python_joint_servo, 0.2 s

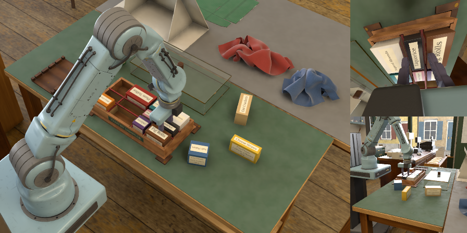R joints 19 37 7 118 -19 29 81, 498 -102 80, 2 -1 -100, -100 1 -2, 38. Torso joints 582. Base. Camera -266 -661 1219, 53 37 -76, 60 -80 3
arm.servo_j([0.326, 0.639, 0.131, 2.061, -0.325, 0.501, 1.410])
arm.gripper.move(0.038)
torso.move(0.582)
base.move(0.000, 0.000, 0.000)

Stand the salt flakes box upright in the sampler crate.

arm.servo_j([0.378, 0.644, 0.175, 2.047, -0.382, 0.531, 1.384])
arm.gripper.move(0.070)
